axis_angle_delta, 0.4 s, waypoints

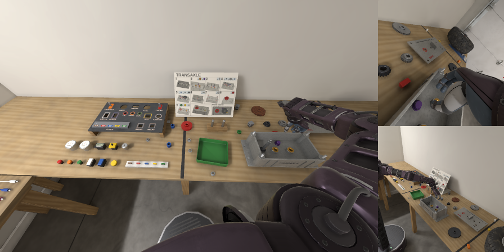R 324 -665 150, 0 0 -100, -28 -96 0, 26, tips 12 20 105, 20 59 106, 5 59 105, -8 34 56, -18 33 50. Base. Head -20 50. Camera 123 -31 672, 60 -22 -77, -34 -94 0

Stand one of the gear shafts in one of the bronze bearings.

position: 10.6 11.4 -0.5; rotation: 0.00 0.00 1.00 25.4; gripper: 2.8; thumb: 0.0 -0.1 0.0; index: 0.0 0.1 0.0; middle: 0.0 0.1 0.0; ring: 0.0 0.0 -0.1; little: 0.0 0.0 0.0
base: 0.0 0.0 0.0
